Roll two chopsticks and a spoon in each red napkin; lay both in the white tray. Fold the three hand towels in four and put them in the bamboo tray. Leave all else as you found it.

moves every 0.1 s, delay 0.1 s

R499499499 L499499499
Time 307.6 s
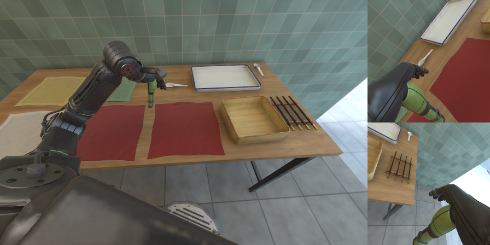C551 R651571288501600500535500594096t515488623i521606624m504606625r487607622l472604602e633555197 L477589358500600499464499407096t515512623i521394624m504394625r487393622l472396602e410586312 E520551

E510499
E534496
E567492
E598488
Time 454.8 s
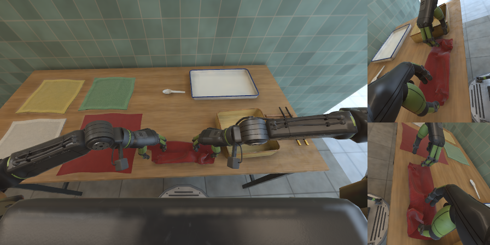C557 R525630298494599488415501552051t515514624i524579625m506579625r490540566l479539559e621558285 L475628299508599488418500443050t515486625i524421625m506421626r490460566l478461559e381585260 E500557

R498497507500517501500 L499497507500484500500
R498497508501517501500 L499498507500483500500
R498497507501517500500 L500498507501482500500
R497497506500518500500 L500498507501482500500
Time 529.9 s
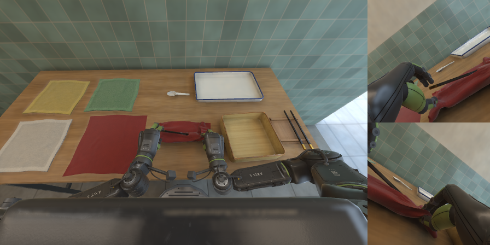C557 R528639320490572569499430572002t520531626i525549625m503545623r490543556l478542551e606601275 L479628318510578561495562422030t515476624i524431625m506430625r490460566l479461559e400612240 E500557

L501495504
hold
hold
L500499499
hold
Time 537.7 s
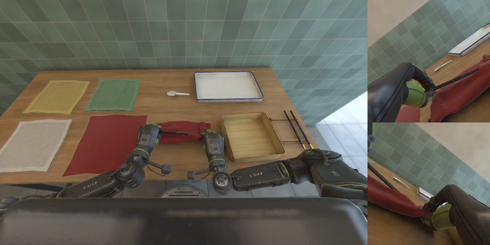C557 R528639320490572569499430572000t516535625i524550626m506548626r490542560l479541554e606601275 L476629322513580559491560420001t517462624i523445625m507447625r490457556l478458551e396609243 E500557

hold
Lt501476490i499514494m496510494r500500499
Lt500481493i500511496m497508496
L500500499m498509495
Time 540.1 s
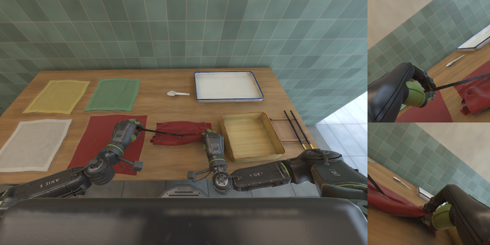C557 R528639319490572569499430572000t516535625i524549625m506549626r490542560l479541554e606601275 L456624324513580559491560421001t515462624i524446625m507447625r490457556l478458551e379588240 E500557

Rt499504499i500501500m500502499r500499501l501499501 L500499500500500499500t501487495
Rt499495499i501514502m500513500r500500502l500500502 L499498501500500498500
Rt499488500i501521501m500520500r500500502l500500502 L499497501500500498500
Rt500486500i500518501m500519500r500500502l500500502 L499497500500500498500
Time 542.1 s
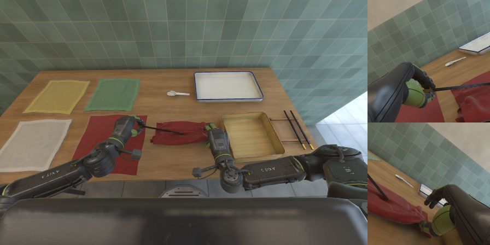C557 R531633318487580558496441581036t515521624i524572626m506572625r490540566l479539559e612593275 L458623327523584550504550414001t514462624i523446625m507447625r490457556l478458551e380589244 E500557

R507488504487495499500 L514502505492498495500
R508489506487495499500e515470505 L515503504492499495500
R508489508488495499500 L516505504493499496500
R507490510488495498500 L517506505493499496500
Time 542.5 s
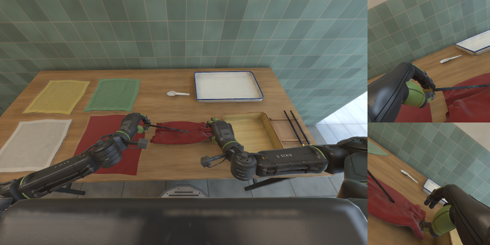C557 R534628319484590541490457590036t515521624i524572626m506572625r490540566l479539559e619582277 L464625329529588539510538408000t514462624i523446625m507448625r490457556l478458551e385595250 E500557

R506490513487495498500 L517508504494499496500
R507491515488495498500 L518509503494499496500e514512513
R507492515489495498500 L518509503495500497500t504487496i499509496m499504498
R505493515489495498500 L518509503496500498500
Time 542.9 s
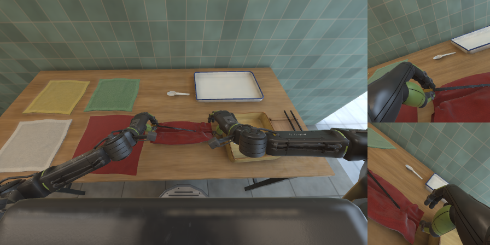C557 R537625324484596523482475595036t515521624i524572626m506572625r490540566l479539559e623570278 L473629330534589530513527405000t514462624i523446625m507448625r490457556l478458551e391601255 E500557

R505493515490495498500 L517509502496500498500
R504494513491495498500 L515508500497500498500
R502496507 L508504500
R500498502 L503501499
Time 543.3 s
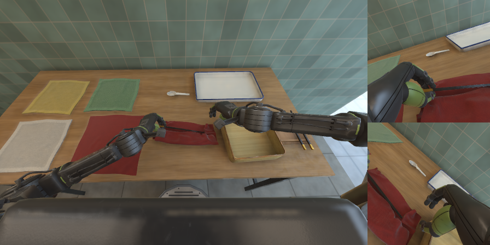C557 R539622330486599507474490596036t515521624i524572626m506572625r490540566l479539559e623562280 L480633331536590525514521403000t515462624i524446625m506448625r490457556l478458551e398606258 E500557

R500499499
hold
hold
hold
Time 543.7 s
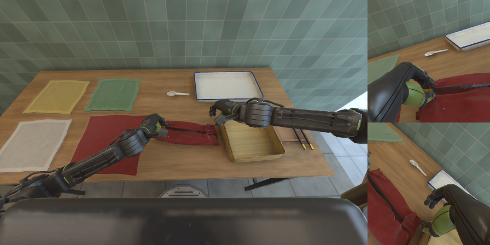C557 R539622331486599506473491596036t515521624i524572626m506572625r490540566l479539559e623562280 L481634331537590525514521403000t515462624i524446625m506448625r490457556l478458551e399607258 E500557

L499499499
hold
R500499498 L499499499
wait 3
R498502499499504496500
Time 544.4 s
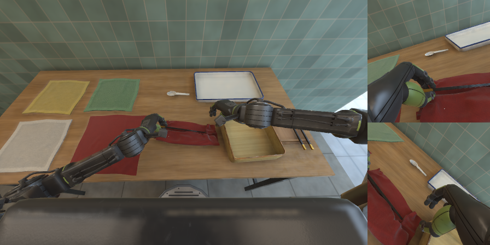C557 R539622331486599506473491596036t515521624i524572626m506572625r490540566l479539559e623562280 L481634331537590525514521403000t515462624i524446625m506448625r490457556l478458551e398607258 E500557

R496504499499507492500 Lt504487496i497510496
R494506499499509490500e479505525
R495508498500509490500e477506524
R496510499500508491500e480507520
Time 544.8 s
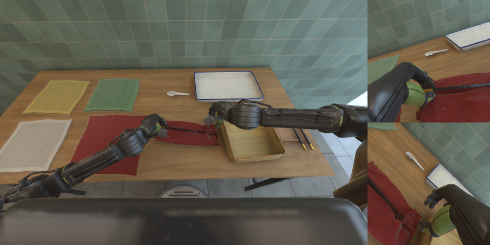C557 R538625331498600505483495598036t515521624i524572626m506572625r490540566l479539559e618564287 L481634331537590525514521403000t515462624i524446625m506448625r490457556l478458551e398607258 E500557

R497512499499508493500
R498514499499507495500
R499516499499505496500
R500517499499504497500
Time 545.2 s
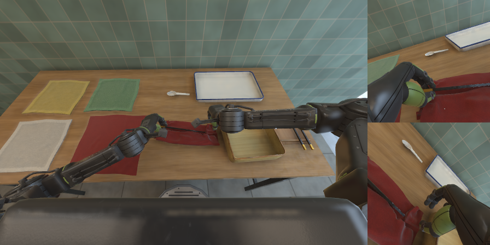C557 R537631330508600503493498600036t515521624i524572626m506572625r490540566l479539559e610567294 L481634331537590525514521403000t515462624i524446625m506448625r490457556l478458551e398607258 E500557

R500517499499504497500
R501517499499503498500
R501516499499502499500
R501510500499501500500e497502501
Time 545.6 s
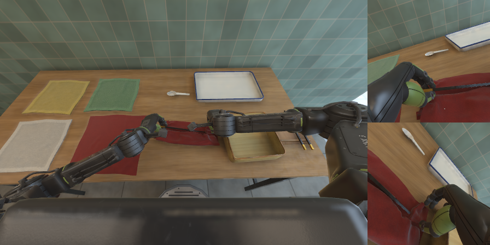C557 R538639330512599500498500600036t515521624i524572626m506572625r490540566l479539559e606572296 L481634331537590525514521403000t515462624i524446625m506448625r490457556l478458551e398607258 E500557

hold
hold
hold
hold
Li497511496m500503499
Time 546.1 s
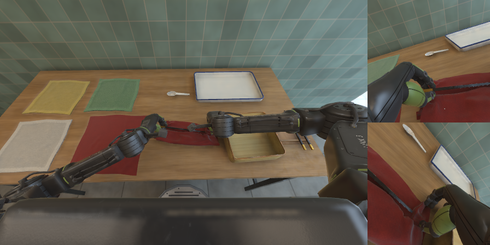C557 R538641330512599499499501600036t515521624i524572626m506572625r490540566l479539559e606573296 L481634331537590525514521403000t515462624i524446625m506448625r490457556l478458551e398607258 E500557

R500498499
hold
hold
hold
R500501499
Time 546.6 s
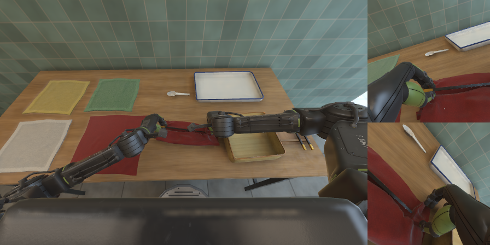C557 R538641330512599499499501600036t515521624i524572626m506572625r490540566l479539559e606573296 L481634331537590525514521403000t515462624i523446625m506448626r490457556l478458551e398607258 E500557

R500503499
R500504499501500500500
R500504499
hold
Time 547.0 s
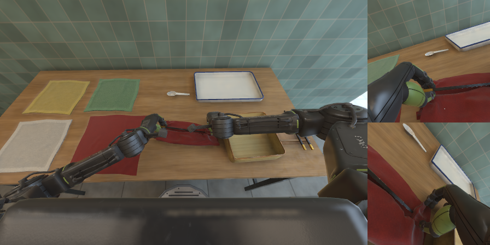C557 R538642330512599500499500600036t515521624i524572626m506572625r490540566l479539559e605574296 L481634331537590525514521403000t515462624i523446625m506448626r490457556l478458551e398607258 E500557

R500500499
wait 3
R501501499
R501502499
R501502499
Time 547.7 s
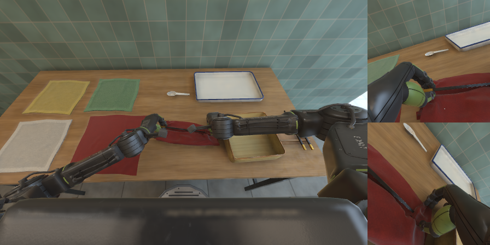C557 R538643330512599500499500600036t515521624i524572626m506572625r490540566l479539559e605574295 L481634331537590525514521403000t515462624i523446625m506448626r490457556l478458551e398607258 E500557

R500502499
hold
R501502499
hold
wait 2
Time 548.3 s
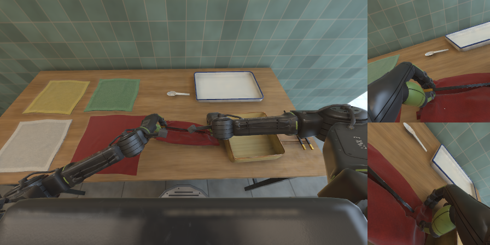C557 R538643331512599500499500600036t515521624i523572625m506572625r490540566l479539559e606575296 L481634331537590525514521403000t515462624i523446625m506448626r490457556l478458551e399607258 E500557

R501502499t500505500i500495500m500495500
hold
Rt500506500i500494500m500495500
Rt501505500i500494500m500495500
Rt501505500i500493500m500495500
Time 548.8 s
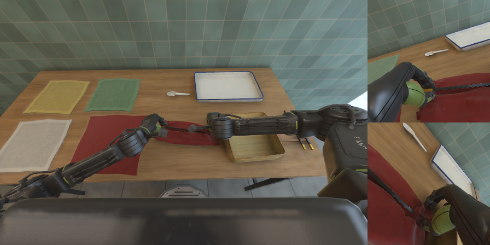C557 R538643331512599501499499600026t515526625i524568626m506566625r490540566l479539559e606575295 L481634331537590525514521403000t515462624i523446625m506448626r490457556l478458551e399607258 E500557

Rt500505500i500492499m500495500
Rt500505500i500491499m500495500
Rt500504500i500492499m500495500
Rt500505500i500494500m500495500
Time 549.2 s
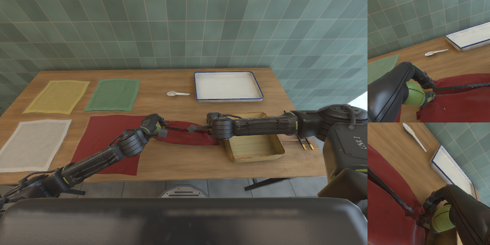C557 R538643331512599501499499600015t515531625i524562626m506560626r490540566l479539559e606575295 L481634331537590525514521403000t515462624i523446625m506448626r490457556l478458551e398607258 E500557

R501502498t500505500i500494500m500494500
Rt500506500i500493500m500494500
Rt500506500i500492499m500494500
Rt500506500i499491499m500494500 Lt503488496m500504497
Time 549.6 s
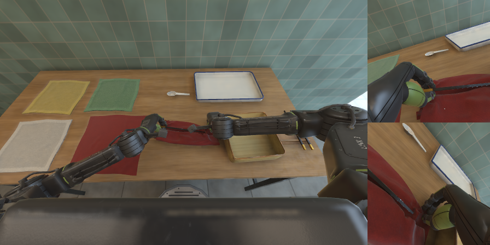C557 R538643331512599501499499600000t515538625i525555626m506552626r490540566l479539559e606575295 L481634331537590525514521403000t515462624i523446625m506448626r490457556l478458551e398607258 E500557

Rt500506500i499492498m500495500
Rt500507499
Rt500507499
Rt501505498m499495498
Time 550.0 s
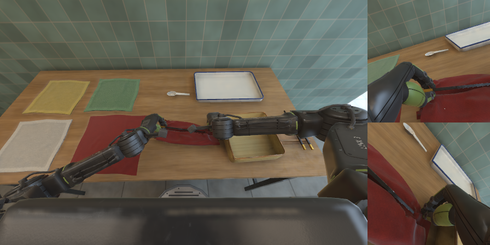C557 R538643331512599501499499600000t515542625i524549625m507549627r490540566l479539559e606575295 L481634331537590525514521403000t515462624i523446625m506448625r490457556l478458551e399607258 E500557

Rt501510496i498496498m499493496r500500498l500500498
Rt502513494i498494498m499492495r500500497
Rr500500497l501500497
Rr500500497
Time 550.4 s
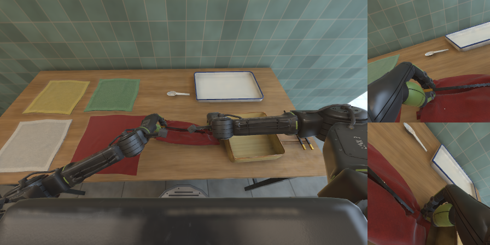C557 R538644331512599500499500600000t515542624i524548625m507548626r490540563l479539557e606575295 L481634331537590525514521403000t515462624i523446625m506448625r490457556l478458551e398607258 E500557

Rr500500497l501501498
Rt501513496r500500497l500500498
R500502499r500500497l500500498
Rl500500498
R501502499r500501497l500501498
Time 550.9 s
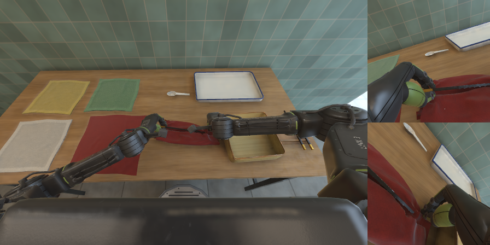C557 R538644331512599501499500600000t515542625i524547625m507548626r490540559l479539554e605575296 L481634331537590525514521403000t515462624i523446625m506448625r490457556l478458551e398607258 E500557

R501502500l500501498
hold
Rr499501499l500501499 Li498511495m500503499
hold
R501501500r500502499l500501499
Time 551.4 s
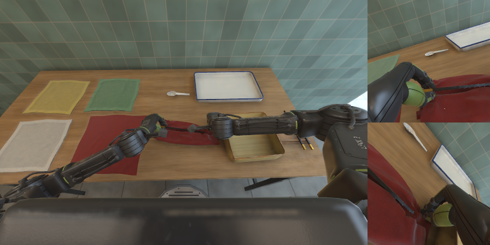C557 R538643331512599500499500600000t515542625i524547625m507548626r490541557l478541551e605575296 L481634331537590525514521403000t515462624i523446625m507448625r490457556l478458551e398607259 E500557

hold
hold
R501502500
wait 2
R501501500 Lt504487496i497512495m499504498
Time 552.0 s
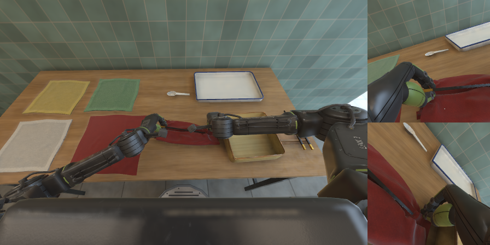C557 R538643331512599500499500600000t515542625i524547625m507548626r490543556l478542551e605575296 L481634331537590525514521403000t515462624i524446625m507448625r490457556l478458551e399607259 E500557

Lt504486495
hold
R501502499
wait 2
Rt502521491i497492496m498490494r499500501l500500501
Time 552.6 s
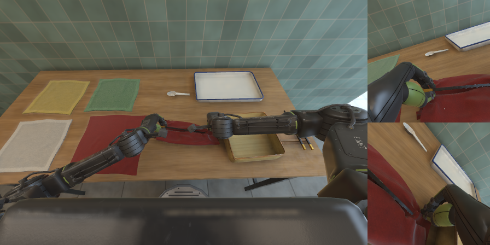C557 R538643331512599500499500600000t515542625i524547625m507548626r490543556l478542551e605575296 L481634331537590525514521403000t515462624i523446625m506448625r490457556l478458551e399607259 E500557

Rt504530485i495487494m497485491
R501501499t504531484
R501500499t503531484r500500499
R500497499m497485491l501500499
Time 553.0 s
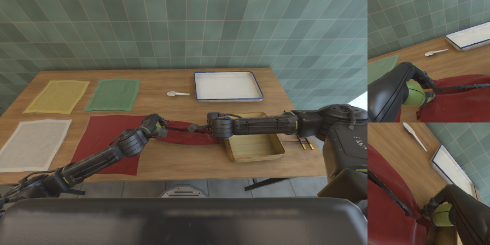C557 R538644331512599500499500600000t516545624i525546624m507547626r489543557l478542552e605575296 L481634331537590525514521403000t515462624i523446625m506448625r490457556l478458551e398607258 E500557

R500495499
R500493499t503526487i494490495m498486491
R499493499t502518492i496494497m499490494r500501499
Rt501512495i497495498m499493496
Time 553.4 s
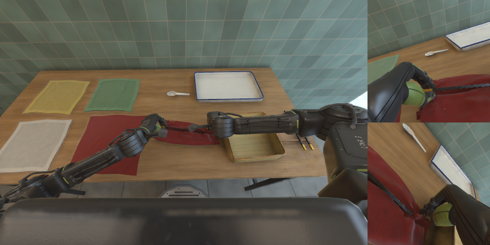C557 R538642331512599500499500600000t514546624i523548625m505547625r490543556l478542551e606574295 L481634331537590525514521403000t515462624i523446625m506448625r490457556l478458551e398607258 E500557

Rt503515494i498491496m500491495
Rt503518492i497490496m501490494
Rt504521490i496489495m501489493
Rt501504498i499499499m502500498r500499501l500500501
Rt501499501i500501500m501502500r500498505l501498504
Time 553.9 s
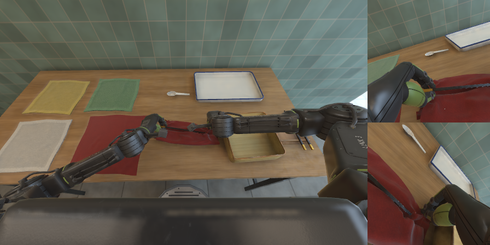C557 R538641331512599500499500600000t515547623i524548625m505547625r490543555l478542551e605574296 L481634331537590525514521403000t515462624i523446625m506448625r490457556l478458551e398607258 E500557

Rt501507498i500495498m500498498r500498506l501498505
Rt502510495i498494497m499496497r500501500l501500500 L500499499499500498500
R500501499t501501498i499497499m499499499r500501497 L500499500499501496500
R500503499t500497500i500499500m500501500r500500498l500501498 L500500501499502494500
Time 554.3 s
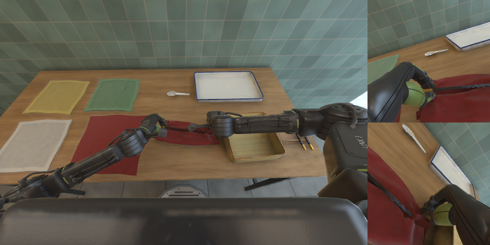C557 R538641331512599500499500600000t515548623i525551626m505549625r490542560l479540554e605574296 L481634331538589524514520403000t515462624i523446625m506448625r490457556l478458551e398607258 E500557

R500503499t501500500i499496499m500496500r500499501l500500501 L500500500498502494500
R500501500t501511496i497491497m500491497r500499502l500499502 L502499500499501496500
Rt502515494i497490496m500490495r500500501l500500501 L504499500500501498500
Rt501512496i497492497m500493496r500501498l500501499 L508500500
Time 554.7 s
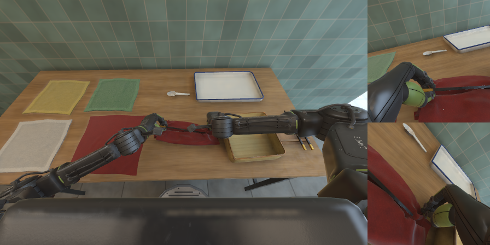C557 R538643331512599500499500600000t515546623i525550626m505547625r490541559l478540554e605574295 L482634332545586522513517402000t515461624i523446625m506448625r490457556l478458551e397606257 E500557

Rm500493496l500501498 L511501500
R501500499 L512501500
Rr499501498l500500499 L512502500
L510503501500500499500
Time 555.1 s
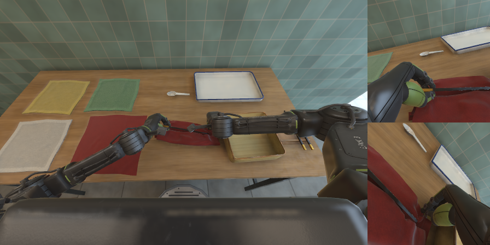C557 R538643331512599500499500600000t515547623i525550626m505547625r490542557l478541552e605575295 L485634332546586521513517402000t515461624i523446625m506448625r490457556l478458551e400608258 E500557

R500499499 L506504501500500498500
L503505500500500497500
Rl501500499 L502507500501501496500
L501506499501501496500
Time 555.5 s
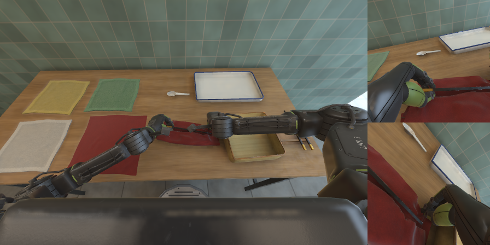C557 R538643331512599500499500600000t515547623i525550626m505547625r489543556l478541551e605575295 L489637332549585521513517402000t515461624i523446625m506448625r490457556l478458551e402610258 E500557

hold
hold
hold
hold
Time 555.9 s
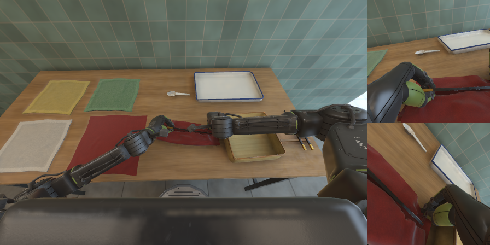C557 R538643331512599500499500600000t515547623i525550626m505547625r489543556l478541551e605575295 L489638333551583521513517402000t515461624i523446625m506448625r490457556l478458551e402610257 E500557

L500501499
L500502499
L500502499
L500501499t502484494i499508497m500507496
